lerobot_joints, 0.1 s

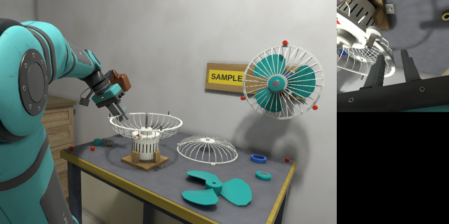R joints -44 -33 127 -35 79 41, 359 114 990, 50 -31 -81, -4 93 -38, 30. Camera -216 -491 1185, 80 56 -20, 58 -81 6
{"j1.pos": -44.3, "j2.pos": -33.3, "j3.pos": 127.0, "j4.pos": -35.3, "j5.pos": 78.9, "j6.pos": 40.5, "grip.pos": 27}

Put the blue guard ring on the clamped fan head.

{"j1.pos": -46.3, "j2.pos": -32.4, "j3.pos": 123.6, "j4.pos": -35.2, "j5.pos": 81.9, "j6.pos": 40.7, "grip.pos": 27}
